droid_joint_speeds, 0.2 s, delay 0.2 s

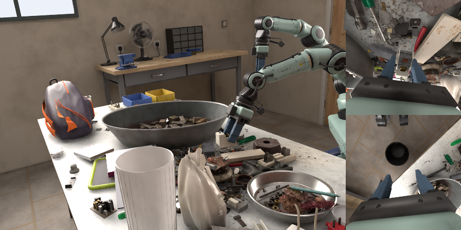R joints -49 32 -7 52 -20 95 30, 365 58 244, 8 5 -100, -14 99 4, 64. L joints 30 24 10 64 -24 48 12, 469 511 81, 39 23 -89, -50 87 0, 41. Torso joints 145. Camera 357 1525 494, 29 -91 -29, -96 -28 -8

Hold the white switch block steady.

[0.08, -0.17, 0.14, 0.47, -0.03, -0.65, -0.43, 0.32, 0.25, -0.16, 0.26, 0.30, 0.31, -0.18, -0.82, 0.67, 0.000]
